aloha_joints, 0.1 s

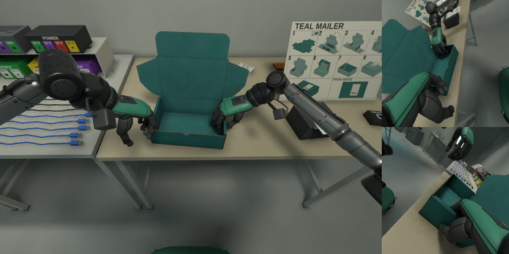R joints 53 36 -47 77 95 -75 -69, 530 -116 813, 0 15 -99, -1 99 15, 3, tips 16 41 122, 21 59 126, 4 58 124, -12 57 120, -27 57 109. L joints 54 58 -46 129 70 -80 11, 405 133 924, -10 13 -99, -65 74 17, 35, tips 15 -22 124, 21 -72 125, 4 -72 125, -13 -73 121, -28 -74 109. Torso joints 233. Base. Head 0 42. Camera 143 0 1279, 64 0 -77, 0 -100 0
[0.941, 1.012, -0.802, 2.260, 1.222, -1.398, 0.194, 0.37, 0.015, -0.022, 0.124, 0.021, -0.072, 0.125, 0.004, -0.072, 0.125, -0.013, -0.073, 0.121, -0.028, -0.074, 0.109, 0.932, 0.620, -0.813, 1.343, 1.656, -1.300, -1.200, 0.03, 0.016, 0.041, 0.122, 0.021, 0.059, 0.126, 0.004, 0.058, 0.124, -0.012, 0.057, 0.120, -0.027, 0.057, 0.109, 0.233, 0.000, 0.000, 0.000, 0.000, 0.734]

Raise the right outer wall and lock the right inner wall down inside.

[0.941, 1.011, -0.804, 2.258, 1.222, -1.399, 0.193, 0.36, 0.015, -0.022, 0.124, 0.021, -0.071, 0.125, 0.004, -0.072, 0.125, -0.013, -0.073, 0.121, -0.028, -0.074, 0.109, 0.931, 0.620, -0.813, 1.344, 1.656, -1.300, -1.200, 0.00, 0.018, 0.072, 0.105, 0.020, 0.035, 0.115, 0.005, 0.049, 0.120, -0.012, 0.055, 0.120, -0.027, 0.056, 0.108, 0.233, 0.000, 0.000, 0.000, 0.002, 0.734]
